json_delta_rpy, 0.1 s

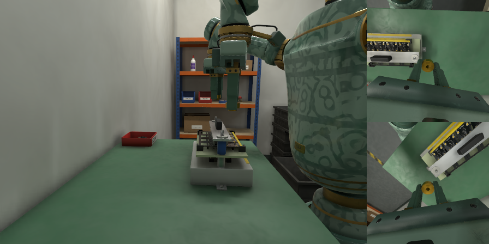R 385 -144 204, -1 -1 -100, 53 85 -1, 28. L 393 160 204, 0 1 -100, 27 96 1, 28. Base. Camera 498 654 249, 0 -99 -17, -100 0 0

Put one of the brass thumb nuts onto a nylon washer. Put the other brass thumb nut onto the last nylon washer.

{"right": {"position": {"x": 1.1, "y": 6.6, "z": -0.3}, "rotation": {"roll": -0.1, "pitch": 0.1, "yaw": 11.5}, "grip": 0.17}, "left": {"position": {"x": 2.7, "y": -9.9, "z": 0.1}, "rotation": {"roll": 0.2, "pitch": 0.1, "yaw": 9.5}, "grip": 0.00}}
